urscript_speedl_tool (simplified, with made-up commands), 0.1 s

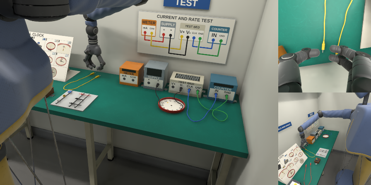R -276 591 1420, 2 100 3, -85 1 53, 26, tips 0 -25 159, 15 23 160, -15 24 160. Base. Camera 660, 2 47 88, 100 -4 0

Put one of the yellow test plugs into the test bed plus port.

speedl(in_tool([0.006, -0.008, 0.081, 0.00, -0.03, 0.04]), a=5)
rq_move(217)
set_thumb([0.000, 0.000, 0.000])
set_index([0.000, -0.013, -0.004])
set_middle([0.000, -0.011, -0.005])
set_base([0.000, 0.000, 0.00])
